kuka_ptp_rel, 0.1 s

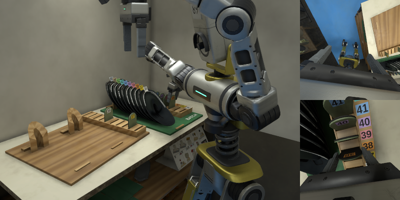R joints 142 66 70 94 86 64 -106, -96 -657 104, 12 -21 -97, -87 -50 0, 69. L joints 156 6 -130 55 157 -111 37, 395 84 532, 0 0 -100, 0 -100 0, 110. Torso joints 459. Base. Camera 618 788 628, -34 -89 -31, -93 36 1

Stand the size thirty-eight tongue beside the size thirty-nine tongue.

R: PTP_REL {A1 -0.09, A2 0.35, A3 0.26, A4 -0.69, A5 -0.60, A6 -0.01, A7 0.78}
R: GRIP(59.5)
L: PTP_REL {A1 0.03, A2 0.03, A3 0.00, A4 0.06, A5 0.00, A6 0.02, A7 0.01}
